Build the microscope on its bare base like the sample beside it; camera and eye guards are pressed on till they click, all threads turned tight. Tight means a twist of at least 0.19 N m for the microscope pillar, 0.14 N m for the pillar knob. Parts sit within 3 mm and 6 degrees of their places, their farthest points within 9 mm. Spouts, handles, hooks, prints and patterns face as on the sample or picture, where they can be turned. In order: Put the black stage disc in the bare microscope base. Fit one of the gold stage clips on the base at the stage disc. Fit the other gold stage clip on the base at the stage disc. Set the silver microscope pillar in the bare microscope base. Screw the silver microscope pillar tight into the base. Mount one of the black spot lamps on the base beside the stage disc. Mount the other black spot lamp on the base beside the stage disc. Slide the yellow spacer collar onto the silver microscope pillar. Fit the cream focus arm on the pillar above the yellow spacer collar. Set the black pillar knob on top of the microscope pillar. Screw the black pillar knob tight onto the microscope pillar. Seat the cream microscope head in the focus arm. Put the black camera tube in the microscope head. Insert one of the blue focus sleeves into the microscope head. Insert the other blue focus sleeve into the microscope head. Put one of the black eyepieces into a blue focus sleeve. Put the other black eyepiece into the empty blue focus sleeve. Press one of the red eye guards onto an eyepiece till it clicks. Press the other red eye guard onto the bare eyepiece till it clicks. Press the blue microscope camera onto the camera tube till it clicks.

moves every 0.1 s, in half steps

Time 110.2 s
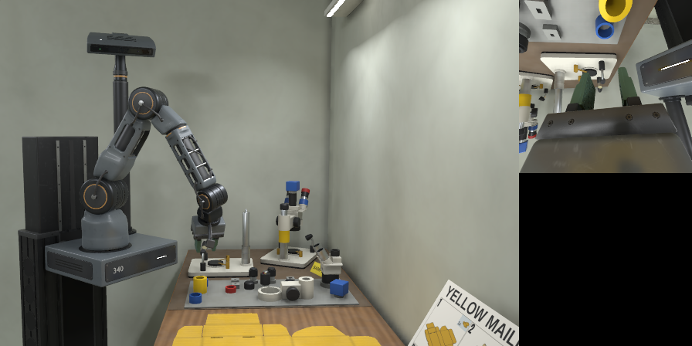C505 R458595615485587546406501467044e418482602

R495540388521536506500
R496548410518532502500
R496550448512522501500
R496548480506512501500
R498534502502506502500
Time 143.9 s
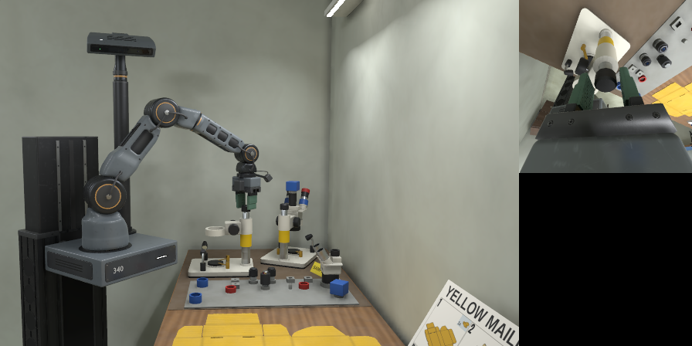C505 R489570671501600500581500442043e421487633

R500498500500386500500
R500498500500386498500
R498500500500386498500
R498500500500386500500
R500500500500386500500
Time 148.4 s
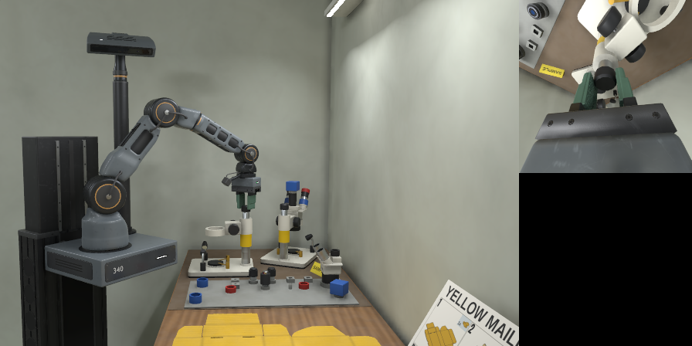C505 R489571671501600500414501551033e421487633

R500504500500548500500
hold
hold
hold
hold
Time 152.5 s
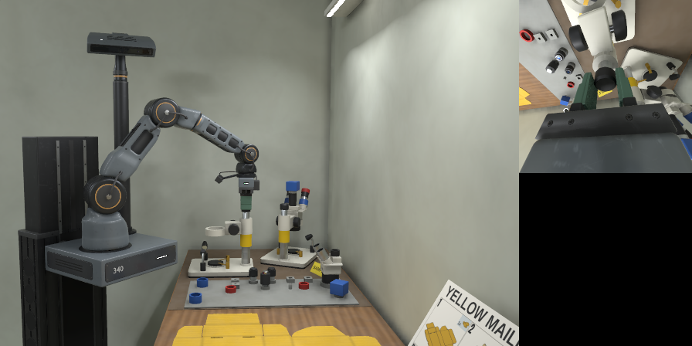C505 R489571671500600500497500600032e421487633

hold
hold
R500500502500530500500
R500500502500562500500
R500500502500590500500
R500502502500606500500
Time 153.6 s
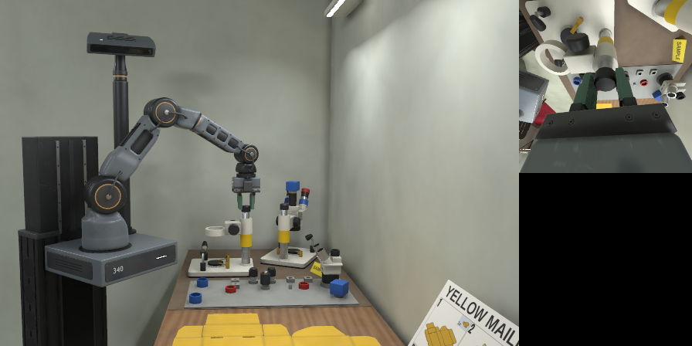C505 R489571671501600500600499510032e421487633

R500502502500616500500
R500502502500616500500
R502502502500614500500
R502502502500614500500
R502502502502614500500
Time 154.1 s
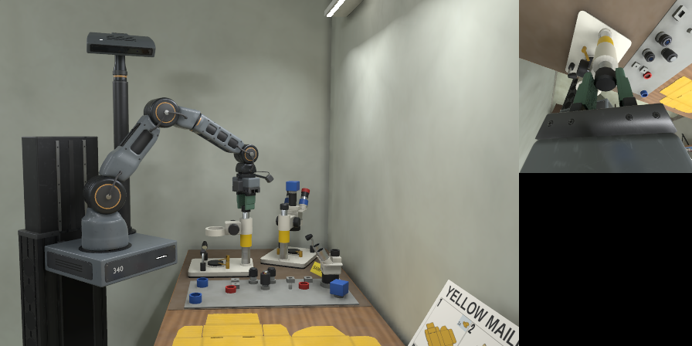C505 R489571671501600500567499426032e421487633

R502502502502616500500
R502502502500616500500
R502502502502614500500
R502502502502614500500
R502502502502616500500
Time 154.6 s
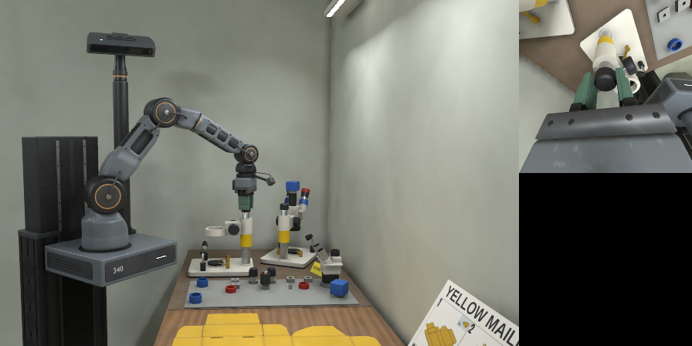C505 R489571671501600500471500404032e421487633

R502502502502616500500
R502502502502614500500
R502502500502614500500
R502502500502616500500
R500502500500616500500
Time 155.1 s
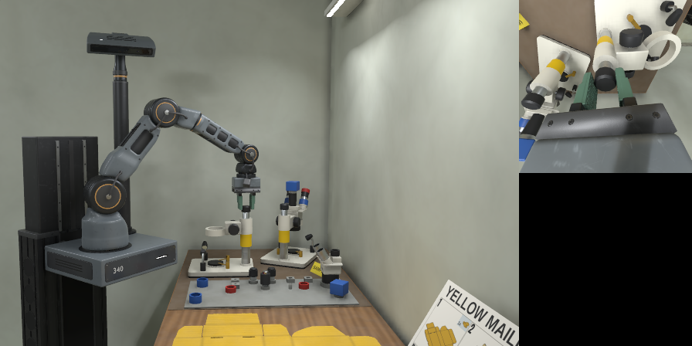C505 R489571671501600500401501486032e421487633

R500502500500616500500
R500502500500612500500
R500502500500598500500
R500502500500578500511
R500502500500546500500
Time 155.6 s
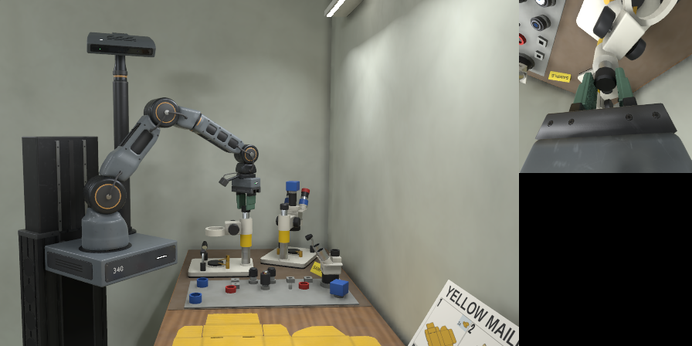C505 R489571671501600500425501566032e421487633

hold
hold
hold
hold
R500500500500494500500
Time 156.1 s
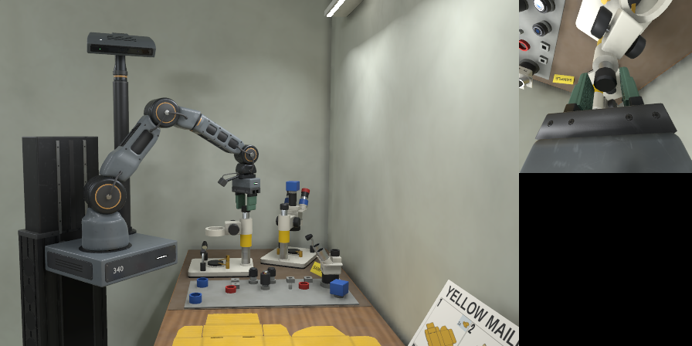C505 R489571671501600500427501568043e421487633

R500500500500470500500
R500500500500442500500
R500498500500414500500
R500498500500396500500
R500500500500388500500
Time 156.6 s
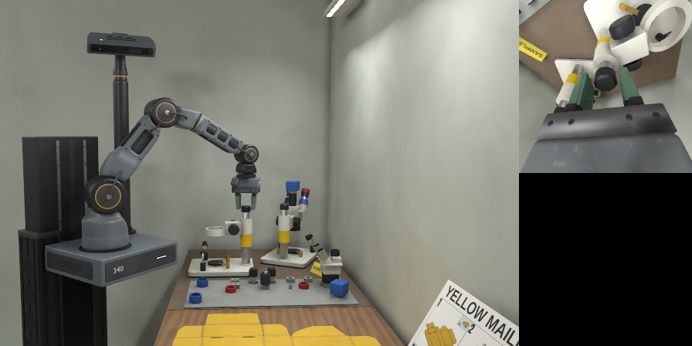C505 R489571671501600500400501506043e421487633

R500500500500386500500
R500500500500386500500
R500500500500386500500
R500500500500386500500
R500500498500388500500
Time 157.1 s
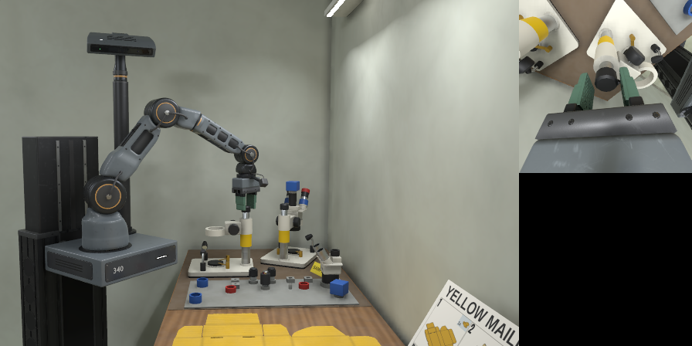C505 R489571671501600500435501424043e421487633

R500500498500386500500
R500500500500386500500
R500498500500386500500
R500498500500386500500
R500500500500386500500
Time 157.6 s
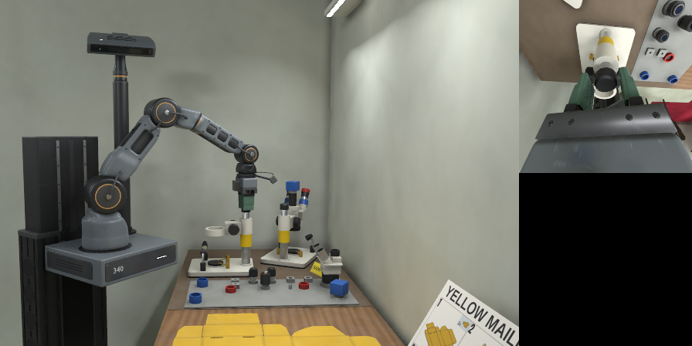C505 R489571671501600500542500409043e421487633

R500500500500388500500
R500500500500386500500
R500500500500386500500
R500500500500386500500
R500500500500388500500
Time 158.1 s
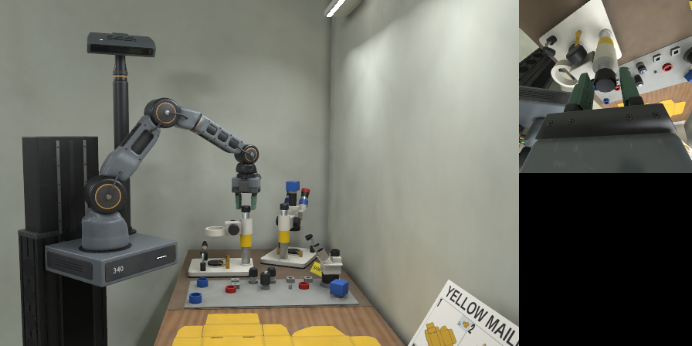C505 R489571671501600500599499490043e421487633

R500498500500386500500
R500498498500386500500
R500500498502386500500
R500500500502388500500
R500500500500388498500
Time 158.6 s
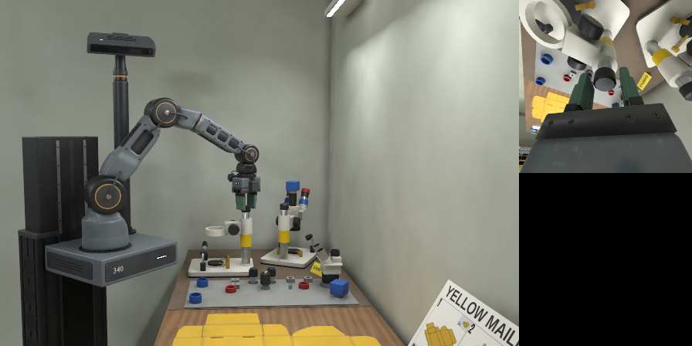C505 R489571671500600501568499573043e421487633

R500500500500388498500
R500500500500402500500
R500500500500422500460
R500500500500454500460
R498500500500484500460
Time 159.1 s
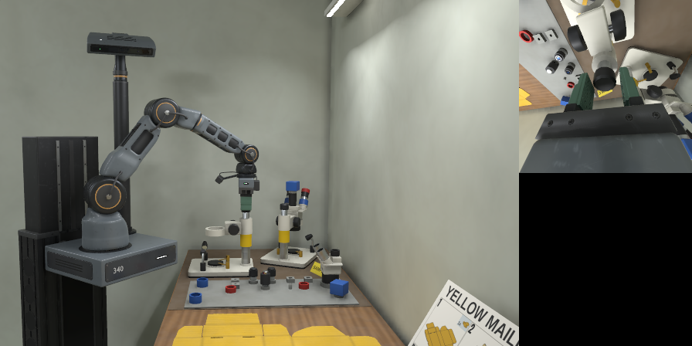C505 R489571671501600500498500600043e421487633

hold
R500500500500500500460
hold
hold
hold
R500500502500530500500
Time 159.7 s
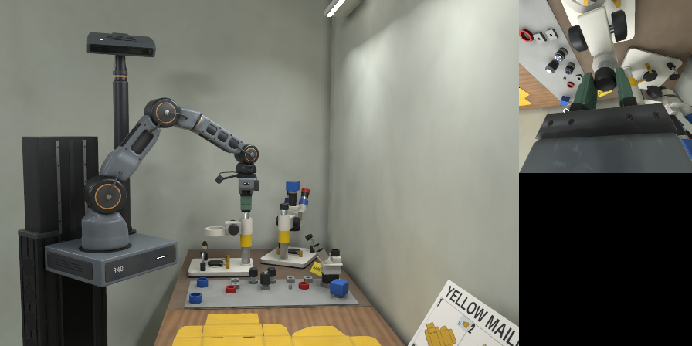C505 R489571671501600500497500600032e421487633

R500500502500562500500
R500500502500590500500
R500502502500606500500
R500502502500614500500
R500502502500614500500
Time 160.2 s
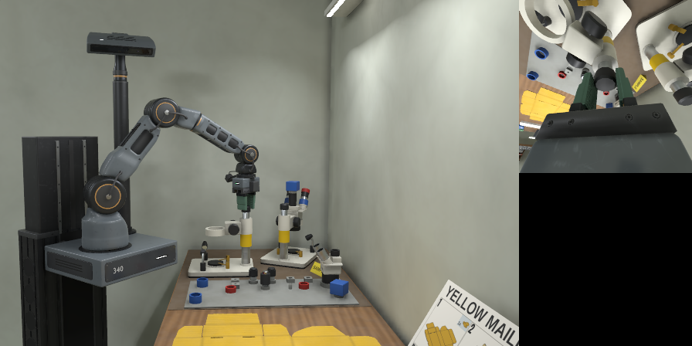C505 R489571671501600500569499573032e421487633

R500502502500614500500
R500502502500616500500
R500502502500616500500
R500502502500616500500
R500502502500616500500
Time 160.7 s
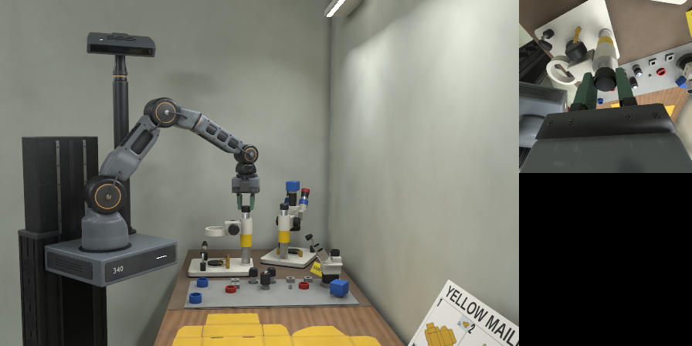C505 R489571671501600500598499479032e421487633

R502502502502616502500
R502502502502616502500
R500502502500616500500
R500502502500616500500
R502502502502616500500
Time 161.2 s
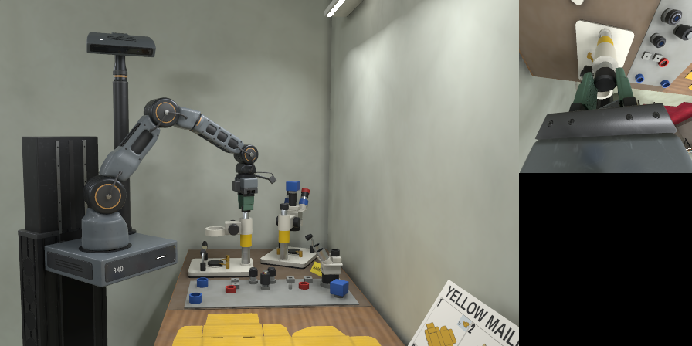C505 R489571671501600500532499405032e421487633

R502502502502616500500
R502502502502616500500
R502502502502616500500
R502502502502616500500
R502502502502616500500
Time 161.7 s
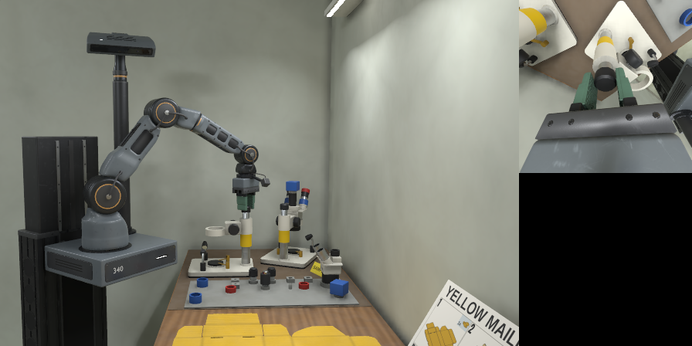C505 R489571671501600500435500424032e421487633

R502502500502614500500
R502502500502616500500
R502502500502616500500
R502502500500614500500
R500502500500610500500
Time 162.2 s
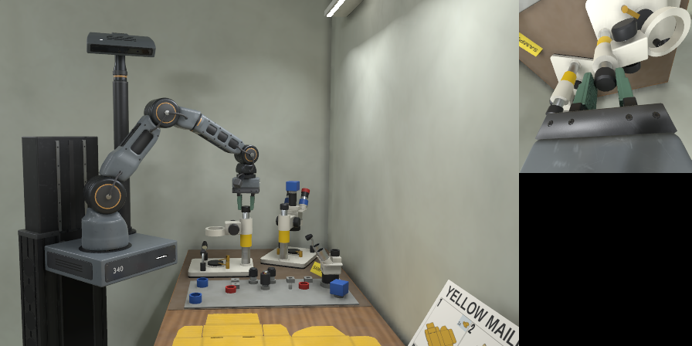C505 R489571671501600500402500517032e421487633

R500502500500598500500
R500502500500578500510
R500502500500546500500
hold
hold
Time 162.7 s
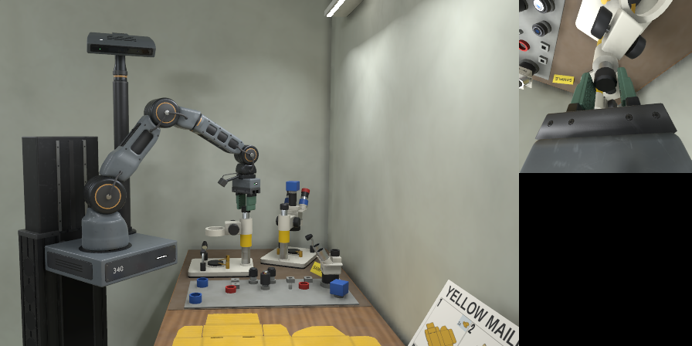C505 R489572671501600501427500568042e421487633

R500500500500500500500
hold
R500500500500494500500
R500500500500470500500
R500500500500440500500
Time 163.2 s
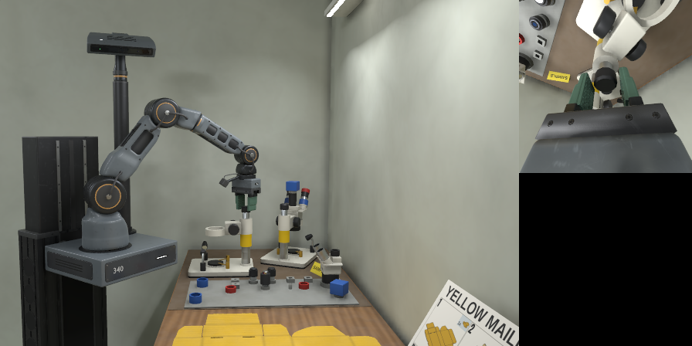C505 R489572671501600501418500557042e421487633

R500498500500412500500
R500498500500396500500
R500500500500390500500
R500500500500388500500
R500500500500386500500
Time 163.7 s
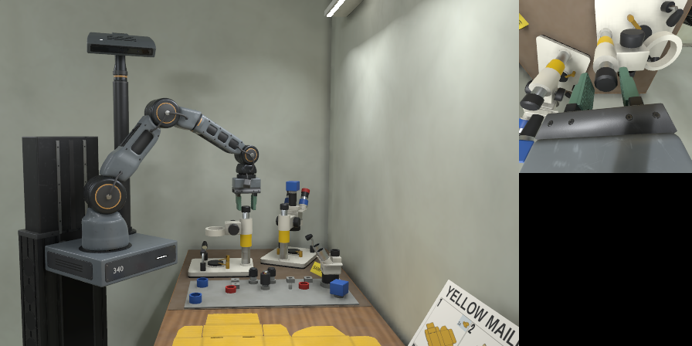C505 R489572671501600500406501466042e421487633

R500500500500386500500
R500500500502386500500
R500500500502386500500
R500500498500386498500
R500500498500388498500
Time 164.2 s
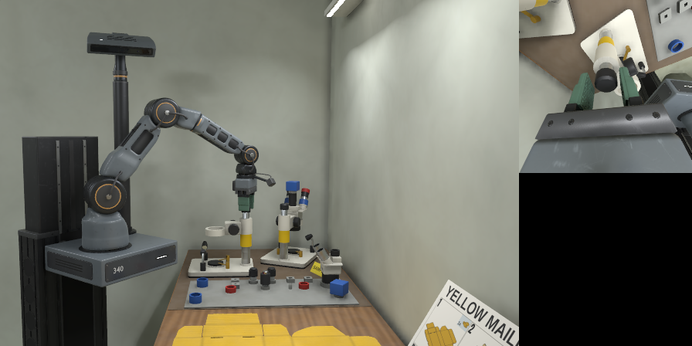C505 R489572671501600501482501402042e421487633

R500498500500388500500
R500498500500388500500
R500500500500388500500
R500500500500386500500
R500500500500386500500
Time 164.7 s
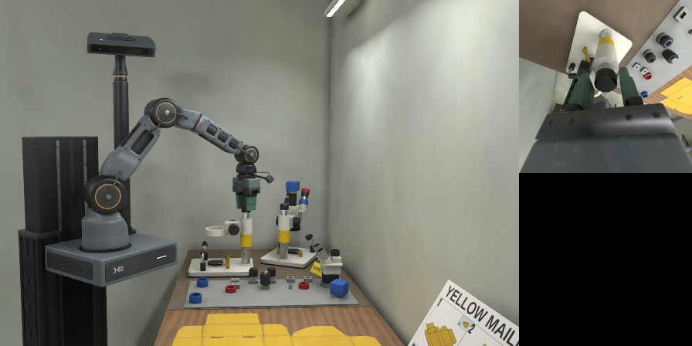C505 R489571671501600501568500426042e421487633

R500500500500386498500
R500500500500386498500
R500498500500388500500
R500500500500388500500
R500500498500386500500
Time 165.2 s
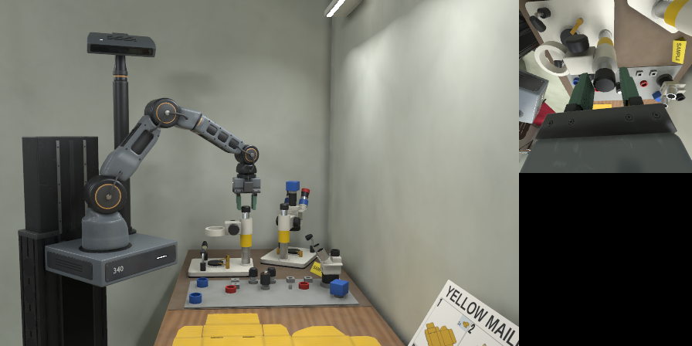C505 R489571671501600501598499520042e421487633

R498500498500386498500
R500498500500386498500
R500500500500386500500
R500500500500390500500
R500500500500404500500
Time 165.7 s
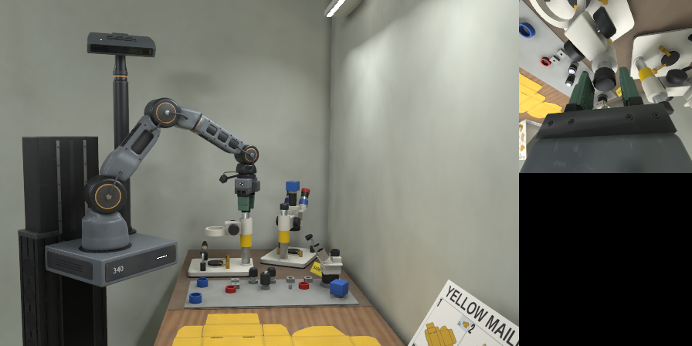C505 R489571671501600501534499594042e421487633

R500498500500422500460
R500500500500454500460
R500500500500482500460
R500500498500498500462
hold
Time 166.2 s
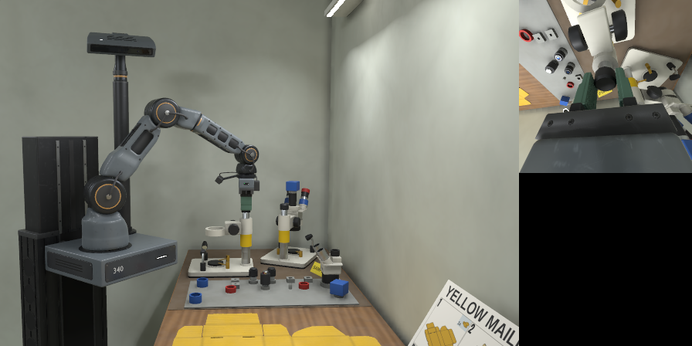C505 R489571671501600500497500600032e421487633

hold
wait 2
R500500500500530500500
R500500500500564500500
R500502500500590500500
R500502502500604500500
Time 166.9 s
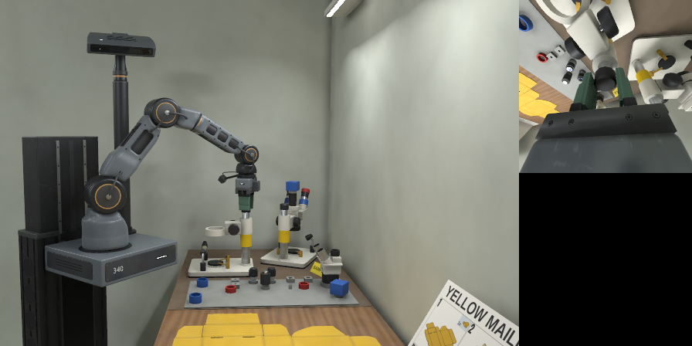C505 R489571671501600500536499593032e421487633

R500502502500612500500
R500502502500614500500
R500502502500616500500
R500502502500616500500
R500502502500614500500
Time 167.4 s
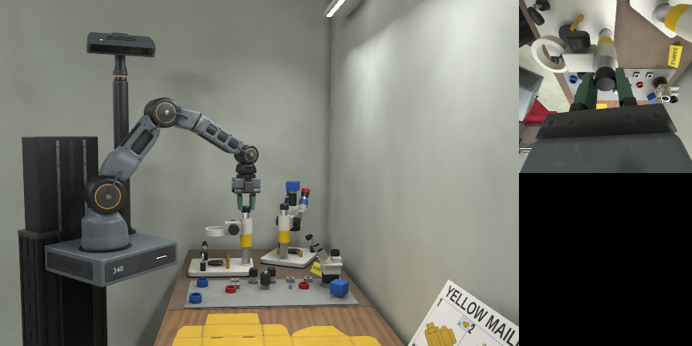C505 R489571671501600500599499517032e421487633

R500502504500614500500
R500502504500614500500
R500502504502616500500
R502502504502616500500
R502502502502616502500
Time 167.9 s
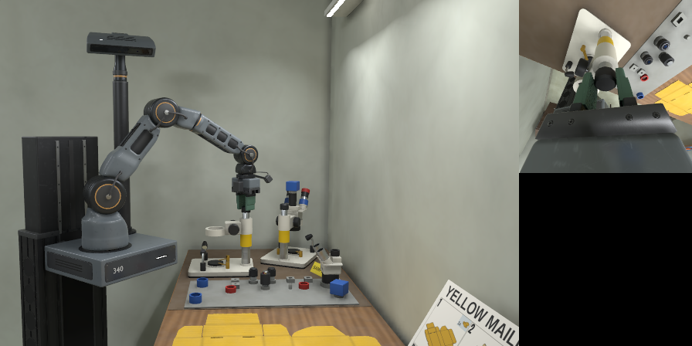C505 R489571671501600500564499423032e421487633

R502502502502614502500
R502502502502614500500
R502502502502616500500
R502502502502616500500
R502502502502614500500
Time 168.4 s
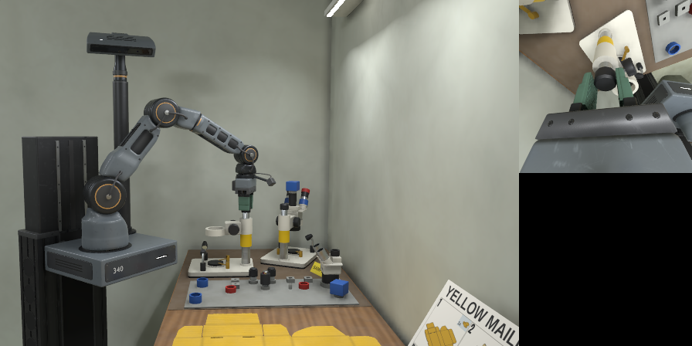C505 R489571671501600500466500406032e421487633

R502502502502614500500
R502502500502616500500
R502502500502616500500
R502502500500616500500
R502502500500614500500
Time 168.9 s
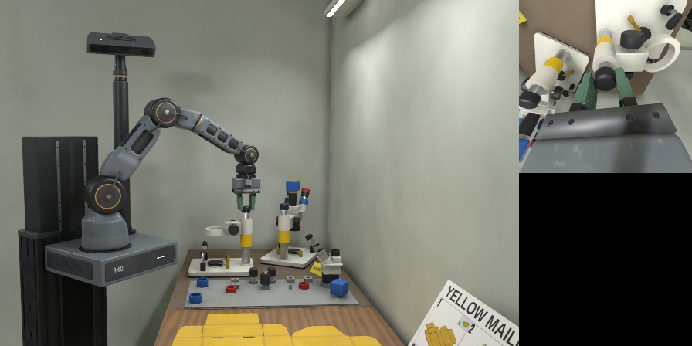C505 R489571671501600500402501481032e421487633

R502502500500600500500
R500502500500584500500
R500502500500550500500
R500502500500520500500
hold
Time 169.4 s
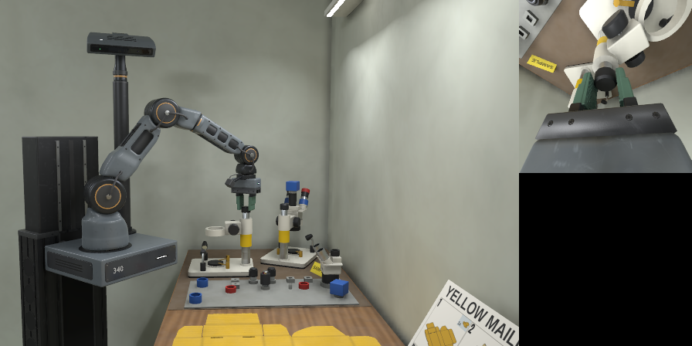C505 R489572671501600500407501537033e421487633

R500502500500504500500
hold
R500502500500502500510
hold
hold
hold
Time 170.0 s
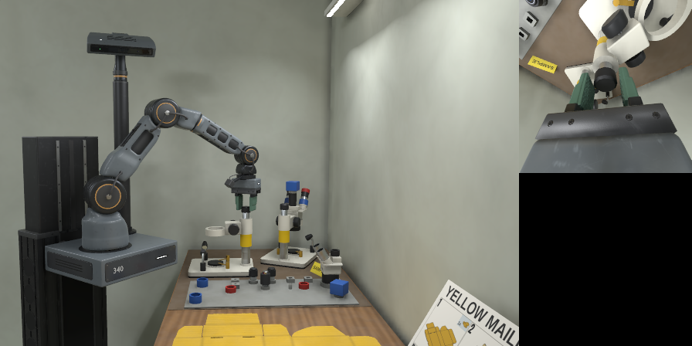C505 R489572671501600500408501538043e421487633

hold
hold
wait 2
R500478500
R500458500
R502440498500498500500
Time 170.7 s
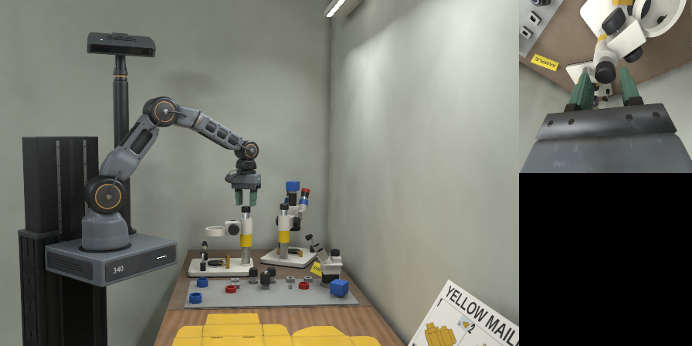C505 R489566671501600500408501538043e420486632

R506436496500492500500
R515438491500474500500
R527446486500452500527
R539460481500434500500
R546472476500422500500
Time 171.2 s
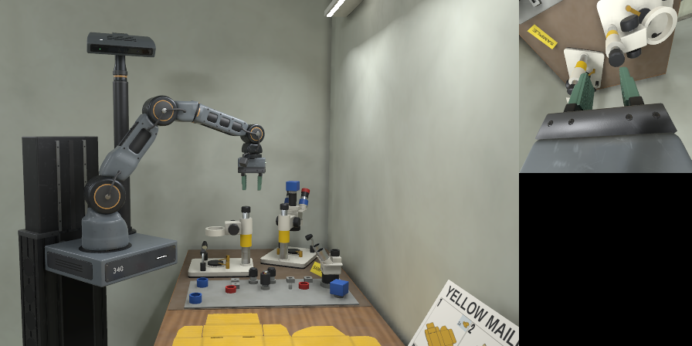C505 R496552668501600500400501501048e420485630

R552478470500418500500
R559478467500420500500
R569472462500430500500
R573466462500444500500
R548476474500468500500
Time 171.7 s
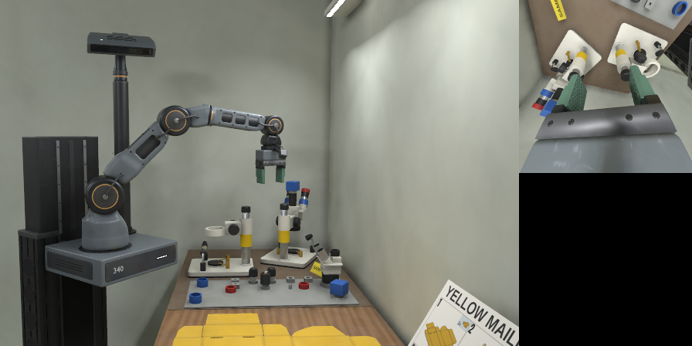C505 R511546659500600500416500445070e431493629

hold
hold
R498500500
B501500500
B509500501
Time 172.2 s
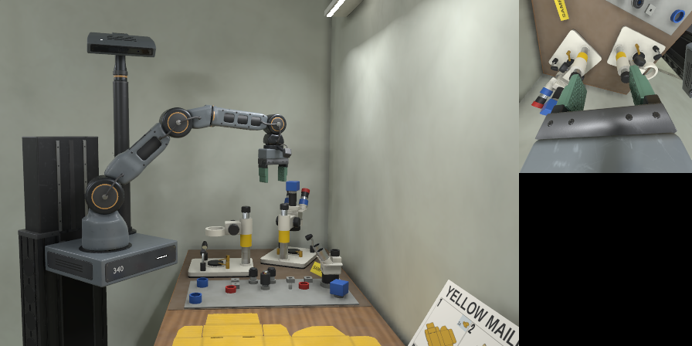C505 R513545658500600500419500441070e433495629

B523500501
B539500501
R504502496500500500500 B550500500
R502500498 B554500501
B553500501
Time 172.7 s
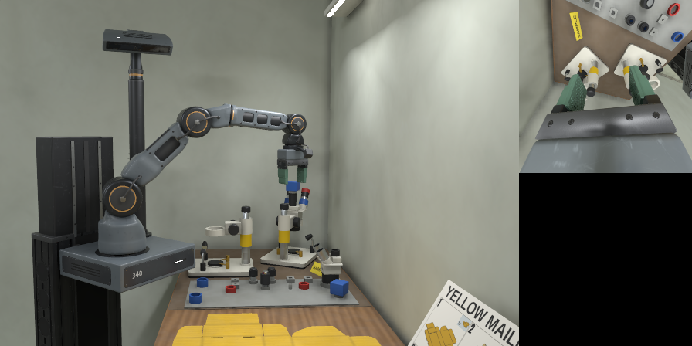C505 R532544645501600500419501441070e449494618

B546500501
B534500501
B518500501
hold
hold
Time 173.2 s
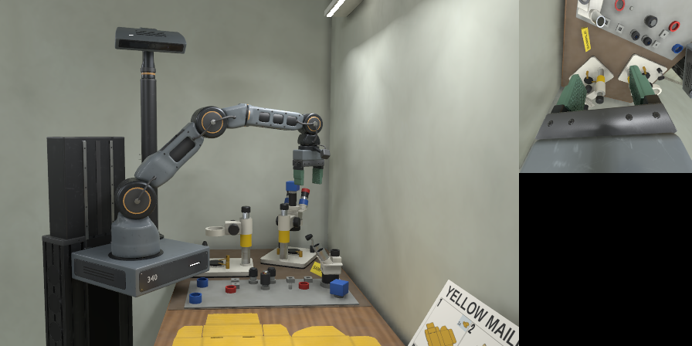C505 R542544639501600500419501441070e462494609

hold
hold
hold
hold
R509514493500498500500
R521532486500492500500
